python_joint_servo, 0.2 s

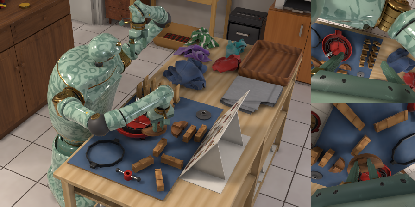R joints 125 30 -83 83 -116 132 44, 573 -134 136, -17 12 -98, -56 -83 0, 24. L joints 160 38 -70 110 -94 152 -149, 311 158 330, 0 0 -100, 0 100 0, 110. Torso joints 117. Base. Camera 1235 -1454 1297, -37 73 -57, 89 46 1
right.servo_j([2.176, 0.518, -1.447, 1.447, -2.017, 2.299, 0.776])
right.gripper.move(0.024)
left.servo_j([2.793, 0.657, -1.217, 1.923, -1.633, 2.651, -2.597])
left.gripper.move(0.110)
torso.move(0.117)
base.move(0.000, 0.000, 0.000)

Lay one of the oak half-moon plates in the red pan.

right.servo_j([2.112, 0.620, -1.331, 1.667, -2.018, 2.288, 1.125])
right.gripper.move(0.000)
